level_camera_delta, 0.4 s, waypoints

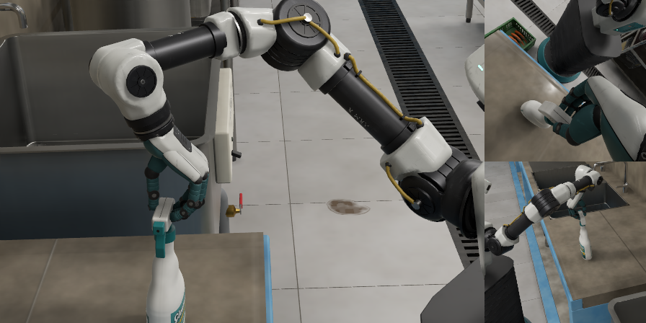R -136 642 1036, -33 94 -4, 94 33 10, 19, tips 16 24 124, 20 59 125, 4 57 125, -12 53 121, -28 55 109. Camera 907, -2 48 88, 100 4 0

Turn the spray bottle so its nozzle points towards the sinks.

R496501501500500502485t500531488i500484493m501493496r500498499l500500500
